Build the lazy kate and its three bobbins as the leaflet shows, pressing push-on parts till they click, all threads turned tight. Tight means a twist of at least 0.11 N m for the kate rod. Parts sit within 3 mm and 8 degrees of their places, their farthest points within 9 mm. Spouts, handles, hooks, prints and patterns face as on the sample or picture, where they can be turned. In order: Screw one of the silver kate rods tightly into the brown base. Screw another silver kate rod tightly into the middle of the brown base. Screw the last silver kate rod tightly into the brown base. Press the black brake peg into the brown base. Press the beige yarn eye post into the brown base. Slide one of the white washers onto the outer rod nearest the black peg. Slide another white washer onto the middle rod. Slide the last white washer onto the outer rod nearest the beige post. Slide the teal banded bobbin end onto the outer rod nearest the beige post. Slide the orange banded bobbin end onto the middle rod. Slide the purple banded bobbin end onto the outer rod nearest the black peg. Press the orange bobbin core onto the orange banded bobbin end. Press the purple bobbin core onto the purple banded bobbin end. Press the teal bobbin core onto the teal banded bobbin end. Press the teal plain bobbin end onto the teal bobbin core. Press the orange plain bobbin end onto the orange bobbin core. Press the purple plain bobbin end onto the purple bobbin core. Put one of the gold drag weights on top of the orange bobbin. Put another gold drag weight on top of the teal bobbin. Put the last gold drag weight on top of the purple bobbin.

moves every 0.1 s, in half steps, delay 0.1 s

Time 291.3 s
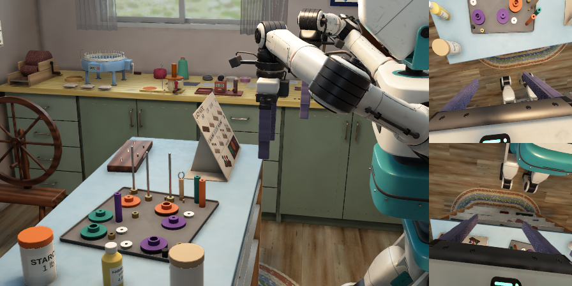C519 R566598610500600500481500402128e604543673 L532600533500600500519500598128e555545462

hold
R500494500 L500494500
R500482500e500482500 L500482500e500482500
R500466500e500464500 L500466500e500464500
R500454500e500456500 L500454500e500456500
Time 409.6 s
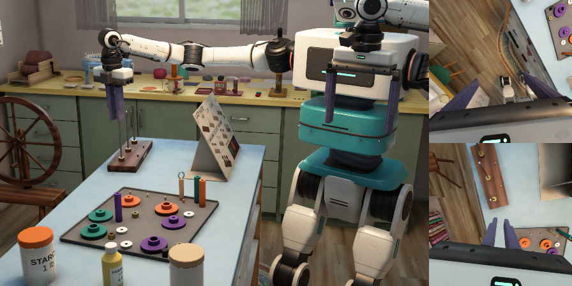C519 R417617647502600504590500457020e479569681 L582583521500600500418500557128e655528514

R505510449503464499500
R507510450504462499500
R509512450504462499500
R510512448503462499500
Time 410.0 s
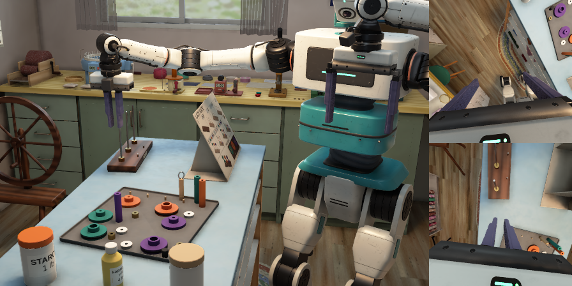C519 R418620636501600508599500485020e477571673 L582582521500600500418500557128e655528514

R509514450503464499500
R509514450504464501500
R509514450504464501500
R509512450502462501500
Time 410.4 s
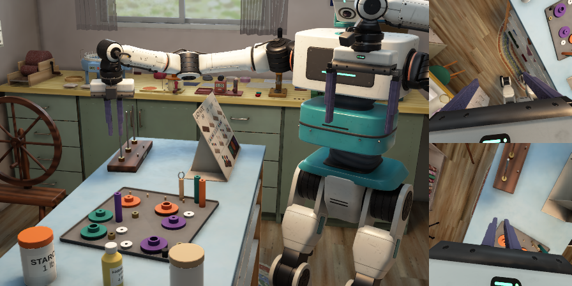C519 R420623624499599511599500513020e476574667 L582582521500600500418500557128e655528514

R507512450502462501500
R509512450504464501500
R511512451504464501500
R511512451502462501500
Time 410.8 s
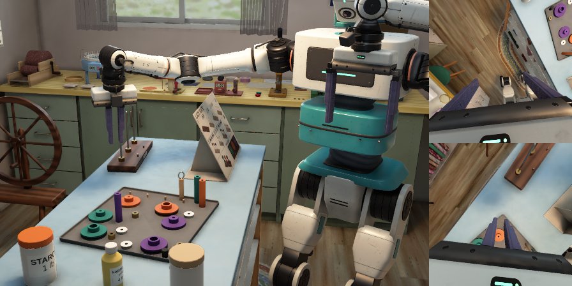C519 R423625613495599512591499541020e475576660 L582583521500600500418500557128e655528514

R511512451501462503500
R513512452503464503500
R513512452504464501500
R514510450501462503500
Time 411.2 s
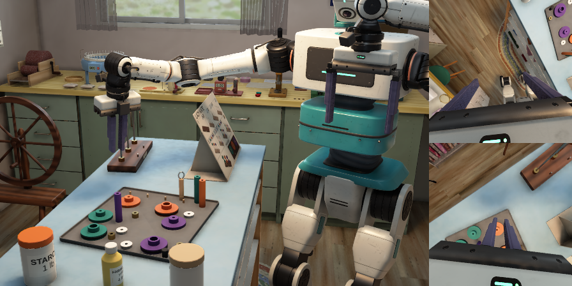C519 R425628602490599512575499566020e475577654 L582582521500600500418500557128e655528514

R514510450501464503500
R513510452501464503500
R514512450501462503500
R515510450501462503500
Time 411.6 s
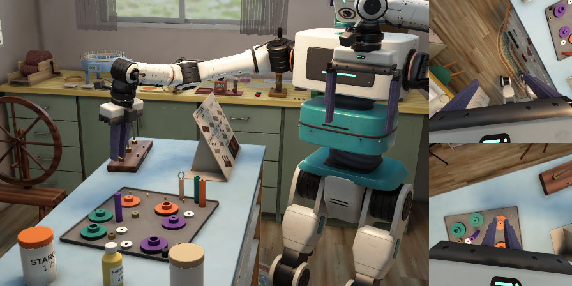C519 R428630591485598510553500585020e475578648 L582583521500600500418500557128e655528514

R517510451501464503500
R517510451501464504500
R517510451501462504500
R519510452499462502500
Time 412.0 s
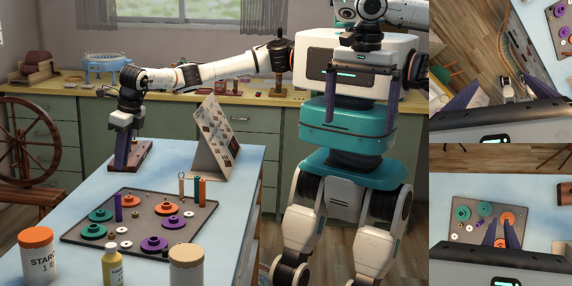C519 R432633580480598506527500596020e476580644 L582583521500600500418500557128e655528514

R520508450499464502500
R519510452499464504500
R519510452499462504500
R519510452501462504500
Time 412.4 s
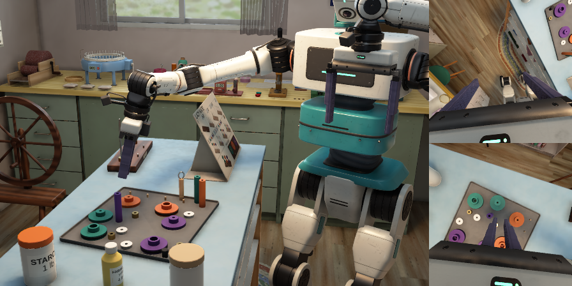C519 R436635569477597500498500600020e477581639 L582583521500600500418500557128e655528514

R520510450499464504500
R522512450499464504500
R524514451499462504500
R526514452497462503500
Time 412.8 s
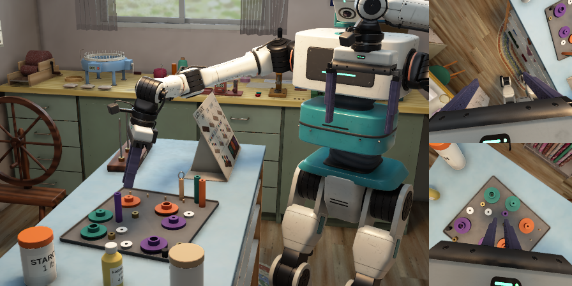C519 R441637558475596492469499595020e478582635 L582582521500600500418500557128e655528514

R526514452497464501500
R526514452499464502500
R526512452497462503500
R528514451497462503500
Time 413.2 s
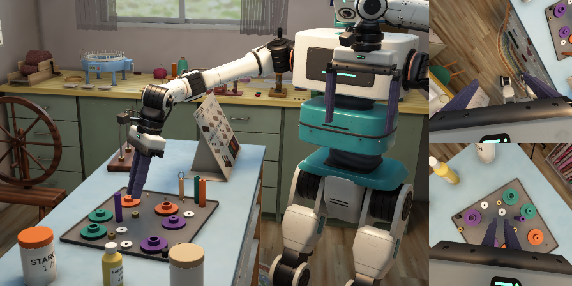C519 R447640547476596484443500582020e480583631 L582583521500600500418500557128e655528514

R527514452497464503511
R529514453497464503500
R531516454497462501500
R531516454496462501500
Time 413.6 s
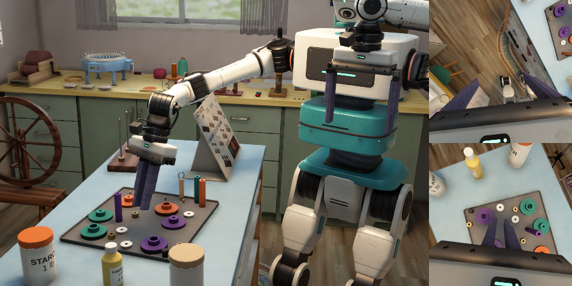C519 R454644536480595476422500562020e482585627 L582583521500600500418500557128e655528514

R531514454495464502500
R533516454497464501500
R533516454497462501500
R533516454496462501500
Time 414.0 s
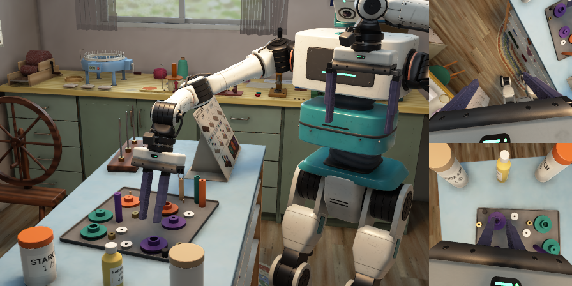C519 R461647526488594469407500537031e485586621 L582582521500600500418500557128e655528514

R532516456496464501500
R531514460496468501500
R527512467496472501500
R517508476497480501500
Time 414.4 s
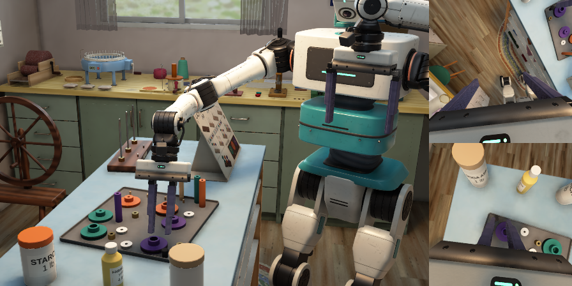C519 R468651516496593464401500512031e489587614 L582583521500600500418500557128e655528514

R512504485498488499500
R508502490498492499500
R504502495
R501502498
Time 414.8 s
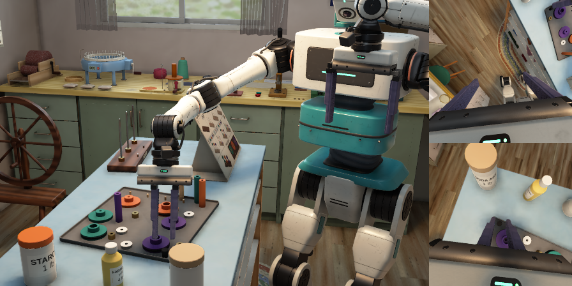C519 R470652513500593462400500502031e491587611 L582582521500600500418500557128e655528514

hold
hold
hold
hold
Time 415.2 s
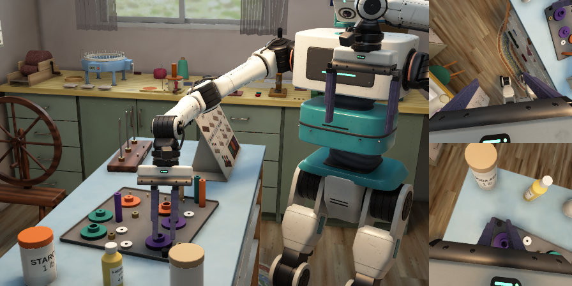C519 R470652513500593462400500502031e491587611 L582583521500600500418500557128e655528514

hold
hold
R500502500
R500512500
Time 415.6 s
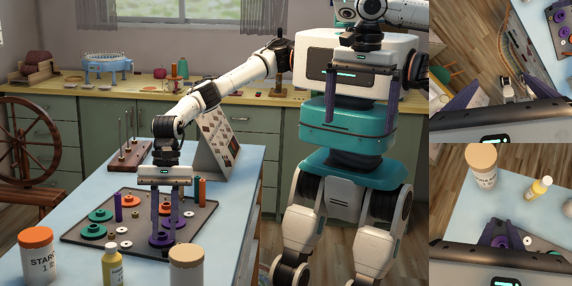C519 R470652513500593462400500502031e491587611 L582583521500600500418500557128e655528514

R500524500
R502534501
R501534498
R500528500
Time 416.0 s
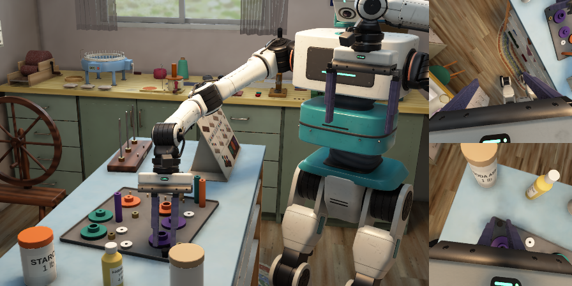C519 R470658513500593463400501502031e492589610 L582583521500600500418500557128e655528514

R500518500
R500512500
R500508500
hold
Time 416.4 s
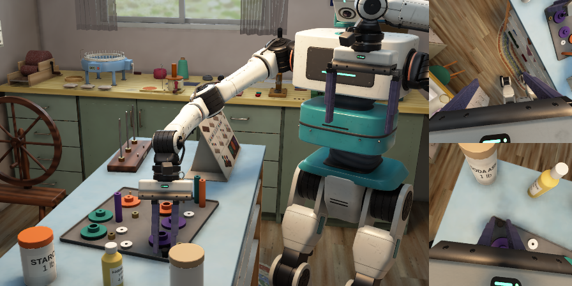C519 R470662513500593462400500502031e493590610 L582582521500600500418500557128e655528514

hold
R500500500500498500469
hold
hold
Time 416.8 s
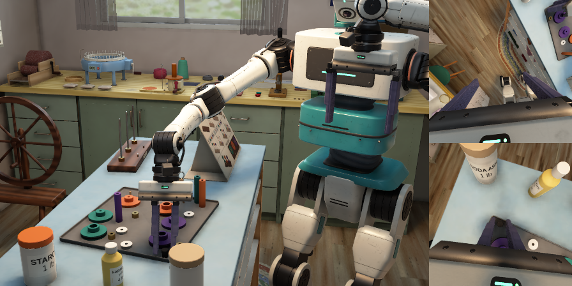C519 R470662513500593463400500501031e493591610 L582582521500600500418500557128e655528514

hold
hold
hold
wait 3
R501498498e493482502
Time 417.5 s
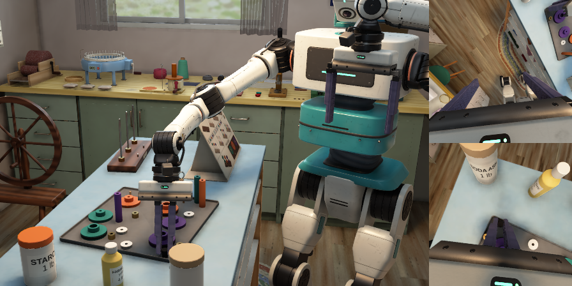C519 R470662513500593462400500501016e494591609 L582583521500600500418500557128e655528514

Re487468500
R499500502e488468498
Re490470499
Re491468495
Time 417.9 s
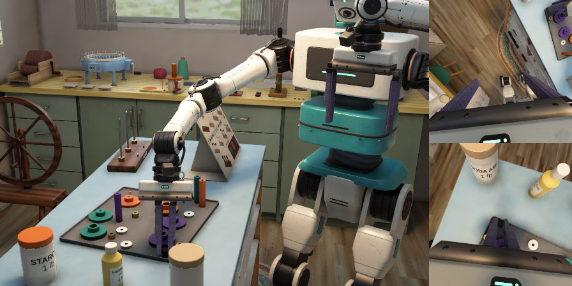C519 R471662513500593462400500501016e492586609 L582582521500600500418500557128e655528514

Re494468494
Re496470492
Re498470493
Re500470489
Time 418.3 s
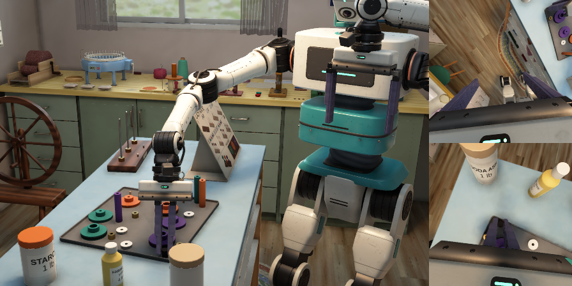C519 R470662513500593462400500502016e490579608 L582583521500600500418500557128e655528514

Re502470488
Re505472487
Re507470487
Re507474486
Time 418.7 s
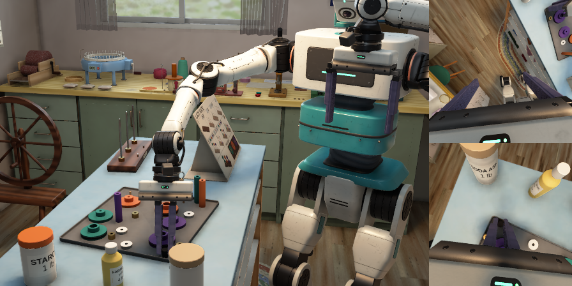C519 R471662513500593462400500501016e490572606 L582582521500600500418500557128e655528514

Re509476486
Re510478482
Re512478483
hold
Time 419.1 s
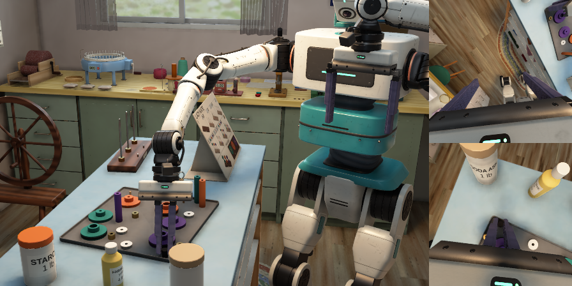C519 R470662513500593462400500501016e492566602 L582583521500600500418500557128e655529514

hold
hold
hold
R499482502500502500500
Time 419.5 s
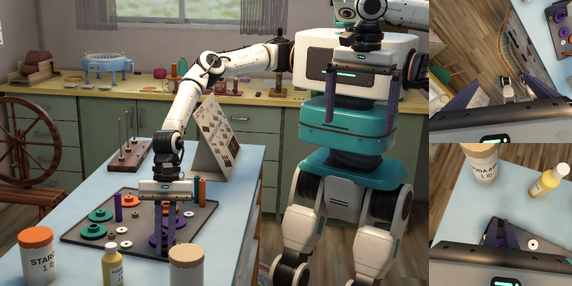C519 R470662513500593462400500501016e493565601 L582582521500600500418500557128e655528514

R497462508500504500500e483472517
R488446528500510500500e469454540
R479444554500520500500e455448561
R469462576500528500500e453454579
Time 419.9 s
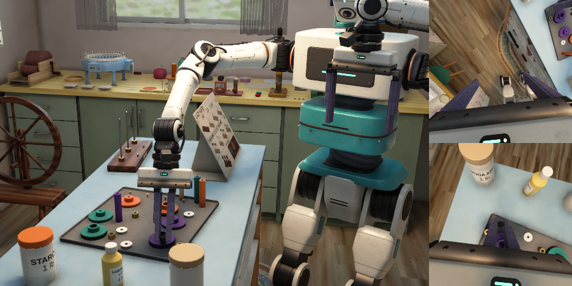C519 R468653517497593462400500508016e490558606 L582583521500600500418500557128e655528514

R466486592501534498500e455474586
R464498597501536498500e460486590
R465500598503536499500e466498590
R466500596503536499500e472508592
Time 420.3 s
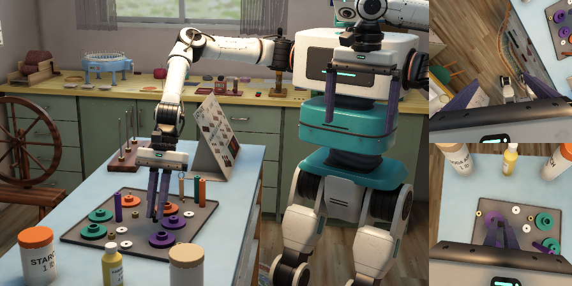C519 R461649538488592464406500533016e480551625 L582582521500600500418500557128e655528514

R465502598502538501500e476520591
R465500600500538500500e482526593
R467500601500536500500e490520594
R469500599500536500500e497522588
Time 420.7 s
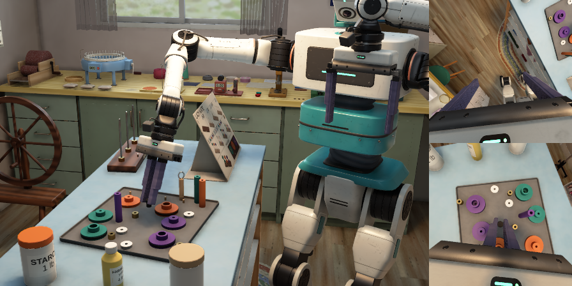C519 R453649560478593469419501559016e474555646 L582583521500600500418500557128e655528514

R469500599502538501500
R470500602503536499500
R472498603501536498500
R475498601500538500500
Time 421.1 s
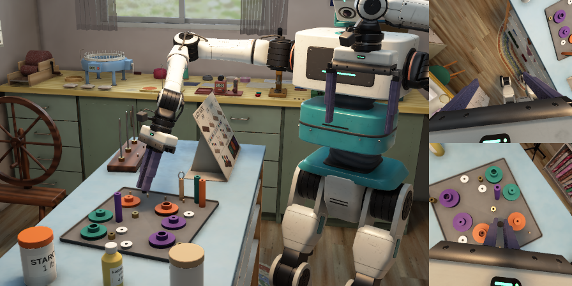C519 R446649583471593477439501579016e475558665 L582583521500600500418500557128e655528514

R475500601502536501500
R475500601502536501500
R477500602500536500500
R479500603500536500500
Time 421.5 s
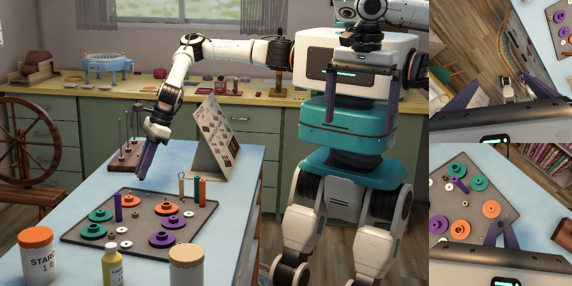C519 R441649605465593486463501593016e479561682 L582583521500600500418500557128e655528514

R480500603503536499500
R480500603502538501500
R482498604502538501500e542520555
R484498605500536500500
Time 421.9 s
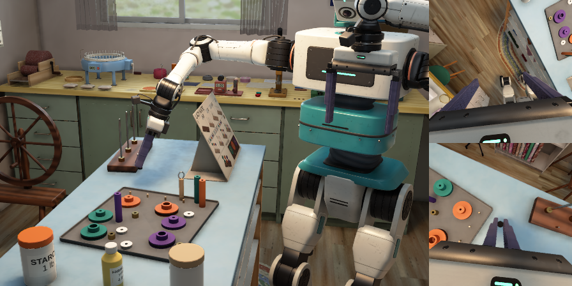C519 R436649629462593496491500600016e487564697 L582583521500600500418500557128e655528514

R483500602500536500500
R484500605502536501500
R487498604502536501500
R489498604500536500500e539516533
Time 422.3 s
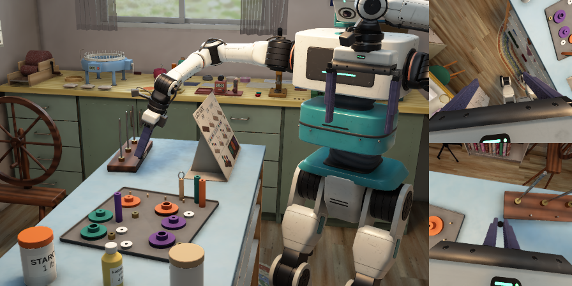C519 R433648652463593507519501598016e497568708 L582582521500600500418500557128e655528514

R490500607500538500500e540516531
R491500605502538501500e534512525
R491500605502536501500e533512522
R493500604500536500500
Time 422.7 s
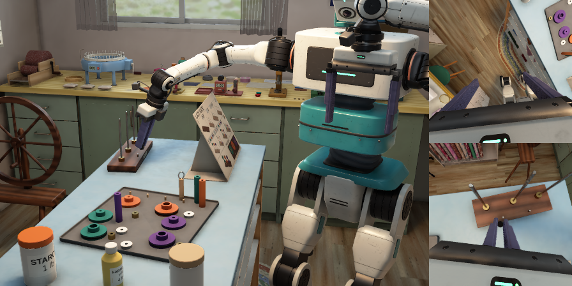C519 R431648676466593517547501589016e506571715 L582583521500600500418500557128e655528514

R496498602500536500500
R495500592502532501500
R496502573502526501500
R498508548502516501500e506508502
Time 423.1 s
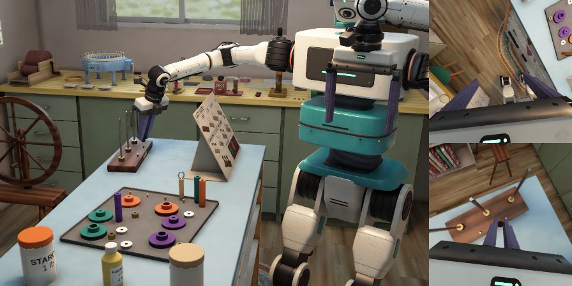C519 R430648697472593525568501574016e511572719 L582582521500600500418500557128e655528514

R499512527502508501500
R499514510500504500500
R499510502
R500506500
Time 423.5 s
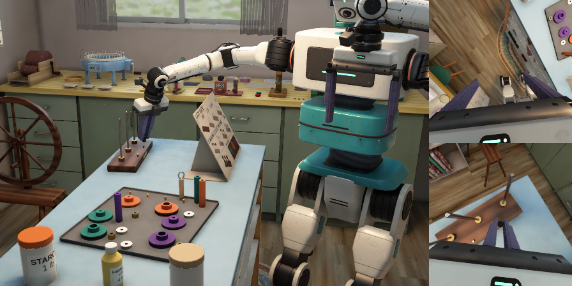C519 R429651703474593527572501569016e512573719 L582582521500600500418500557128e655528514

hold
hold
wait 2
R498508499
R496518499
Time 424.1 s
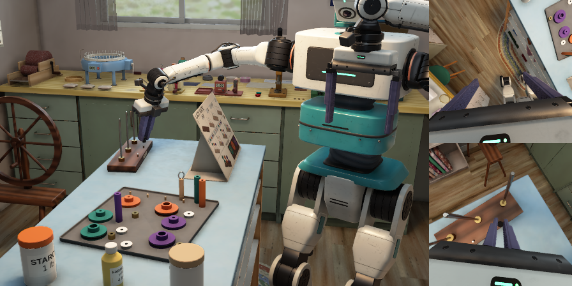C519 R429651703474593527572501569016e512573719 L582583521500600500418500557128e655528514

R494522498
R498522499
R503520499
R504524499
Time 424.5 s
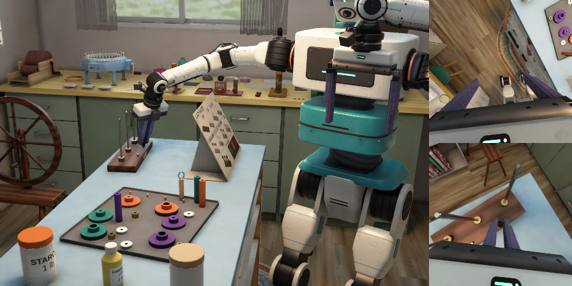C519 R429655702473593527572500569016e511573718 L582582521500600500418500557128e655528514

R507530498499500497500
R509534499498500495500
R511538498496500492500
R511534498
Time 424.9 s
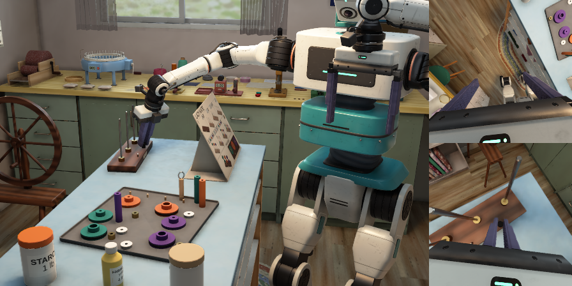C519 R429657702472592528572501569016e510573718 L582583521500600500418500557128e655528514

R511536498
hold
hold
R509526499496500494500e504508501
R506518500e504508501
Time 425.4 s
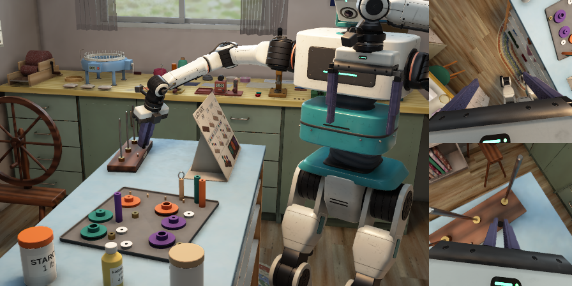C519 R429657702472592528572501569016e510573718 L582583521500600500418500557128e655528514

R504510499498500495500e504504501
R503506499499500497500
R500502500
R500500500498500499515
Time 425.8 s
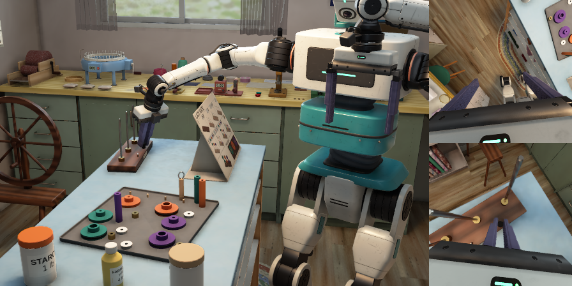C519 R429657702473592528572500569016e510574718 L582583521500600500418500557128e655529514

R500498500
hold
hold
hold
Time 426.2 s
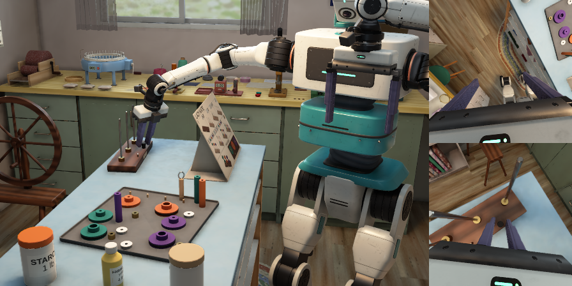C519 R429657702473593527572501569031e510574718 L582582521500600500418500557128e655528514

hold
R501484498
R503464491500498500500
R513454469499494497500
R524452443496490494500
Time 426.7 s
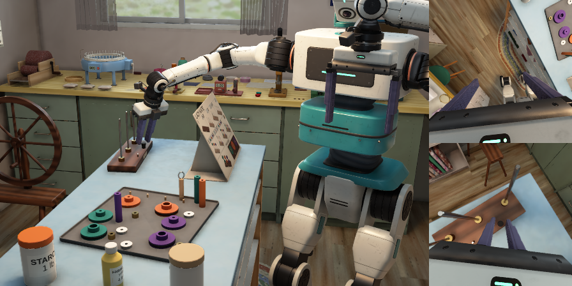C519 R429653701473593527572501570031e511573719 L582582521500600500418500557128e655528514

R532460420494486494500e500500500
R538472410494482492500e493504495
R540476404494482492500e482498490
R538476403494482492500e476496485
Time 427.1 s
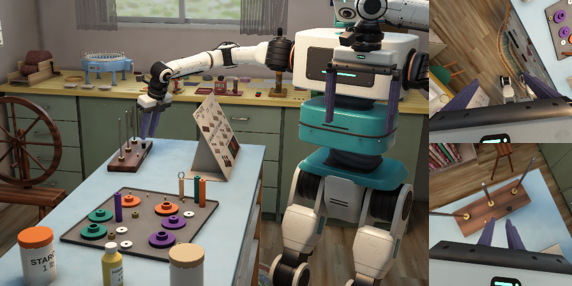C519 R436644685475595520564500577031e511573719 L582582521500600500418500557128e655528514

R540474404493482491500e472494482
R540474404493482489500e467494478
R540474404495482490500
R540476404495482490496
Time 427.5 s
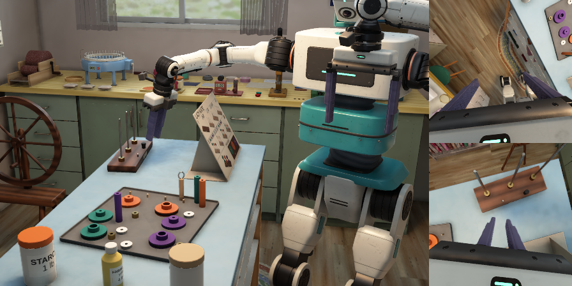C519 R445638664479597513552500585031e505571715 L582582521500600500418500557128e655528514

R542482405495482490500
R542488405495482490500
R541494402495482490500
R542498400495480490500
